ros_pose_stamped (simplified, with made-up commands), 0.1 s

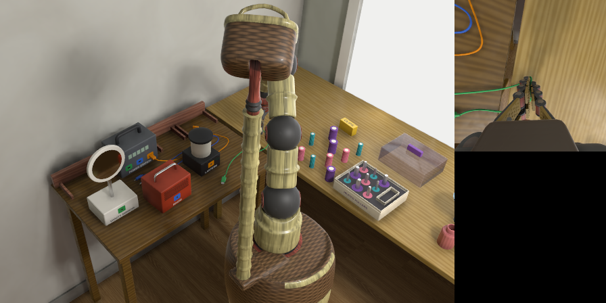R 569 -353 822, 24 -14 -96, 32 -92 22, 1. Base. Camera -783 827 2221, 61 -45 -65, -58 -81 2
pose: {position: {x: 0.5687, y: -0.3527, z: 0.8221}, orientation: {x: 0.975, y: 0.176, z: 0.104, w: 0.092}}
gripper: {position: 0.0009}
base: {forward: 0.0000, left: 0.0000, turn_left: 0.000}

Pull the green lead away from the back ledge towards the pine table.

pose: {position: {x: 0.5729, y: -0.3619, z: 0.8108}, orientation: {x: 0.976, y: 0.175, z: 0.098, w: 0.085}}
gripper: {position: 0.0261}
base: {forward: 0.0001, left: -0.0002, turn_left: 0.000}
